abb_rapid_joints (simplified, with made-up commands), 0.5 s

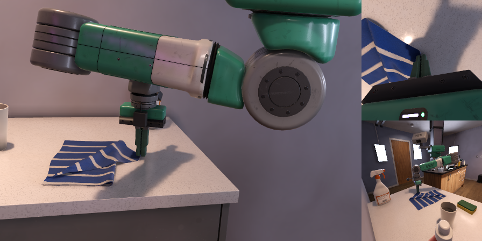R joints -95 96 101 110 -92 -77 -19, 340 313 930, 0 0 -100, 10 -99 0, 2. Torso joints 204. Base. Camera -661 20 1306, 95 19 -27, 21 -97 7
MoveAbsJ [-95.2,96.3,101.3,109.6,-92.3,-77.2,-19.4], v10, fine, tool0;
g_MoveTo 1.8;
Set_torso [203.6];
Set_base [0.0,0.0,0.0];

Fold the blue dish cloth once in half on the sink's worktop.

MoveAbsJ [-94.8,99.6,97.0,99.0,-95.9,-81.3,0.0], v200, fine, tool0;
g_MoveTo 2.8;
Set_base [0.1,-0.2,0.0];
